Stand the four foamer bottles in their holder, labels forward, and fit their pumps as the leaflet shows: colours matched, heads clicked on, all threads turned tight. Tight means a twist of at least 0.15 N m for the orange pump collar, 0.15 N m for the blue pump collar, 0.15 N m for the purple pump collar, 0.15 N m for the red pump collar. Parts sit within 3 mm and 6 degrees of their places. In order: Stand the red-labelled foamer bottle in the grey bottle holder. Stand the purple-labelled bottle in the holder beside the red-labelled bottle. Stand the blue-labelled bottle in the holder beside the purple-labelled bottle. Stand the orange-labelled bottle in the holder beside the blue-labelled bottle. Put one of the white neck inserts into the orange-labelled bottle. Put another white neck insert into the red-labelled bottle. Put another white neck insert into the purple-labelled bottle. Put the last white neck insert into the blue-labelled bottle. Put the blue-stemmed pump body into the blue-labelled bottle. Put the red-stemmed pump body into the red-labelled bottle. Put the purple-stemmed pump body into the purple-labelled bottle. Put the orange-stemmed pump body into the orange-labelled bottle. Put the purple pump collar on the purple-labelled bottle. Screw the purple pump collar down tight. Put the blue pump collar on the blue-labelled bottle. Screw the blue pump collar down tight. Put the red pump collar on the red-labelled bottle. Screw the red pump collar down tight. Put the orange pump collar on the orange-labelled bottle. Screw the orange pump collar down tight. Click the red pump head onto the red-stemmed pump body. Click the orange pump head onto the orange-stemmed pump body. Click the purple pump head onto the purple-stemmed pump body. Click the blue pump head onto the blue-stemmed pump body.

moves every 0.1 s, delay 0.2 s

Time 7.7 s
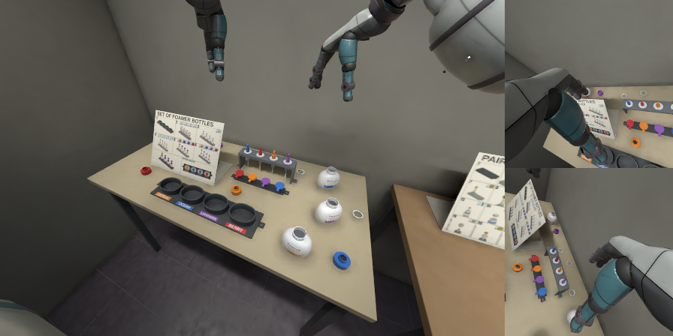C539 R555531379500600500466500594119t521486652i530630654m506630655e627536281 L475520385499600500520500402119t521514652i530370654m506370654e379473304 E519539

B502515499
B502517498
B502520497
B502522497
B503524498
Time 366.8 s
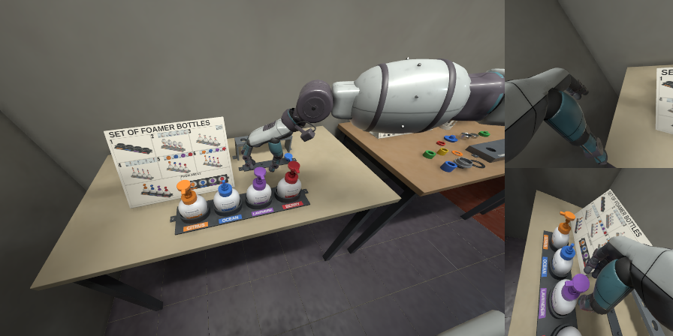C544 R508595356498600500404498529049t521523653i534592655m509593655e639526310 L359544314499600500584500446119t521514652i530370654m506370654e337505193 E486544

R529510547e500506501
R529517546501500499500
R527520545501499499500
R527525544
R527526544
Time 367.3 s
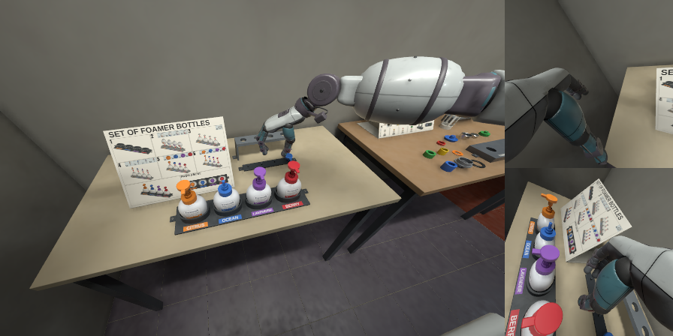C544 R522597377498600500404498528049t521523653i534592655m509593655e640530309 L359544314499600500584500446119t521514652i530370654m506370654e337505193 E486544

R528527544501500499500e491510509
R527526544e488510512
R526526542e487513513
R524530538501499499500e487516512
R519526532e488513510
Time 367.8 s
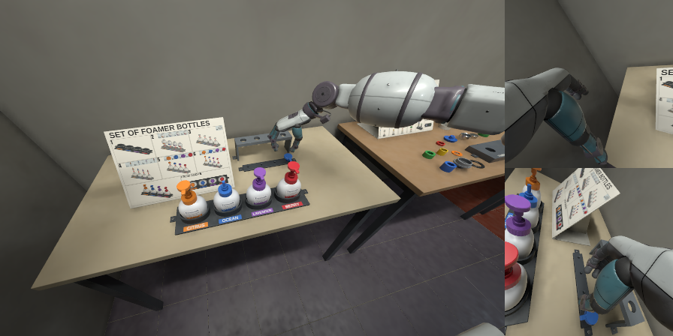C544 R536610400499600500404499527049t521523653i534592655m509593655e635537314 L359544314499600500584501446119t521514652i530370654m506370654e337505193 E486544

R514526522e489512509
R508522511e493510506
R503514505
hold
hold
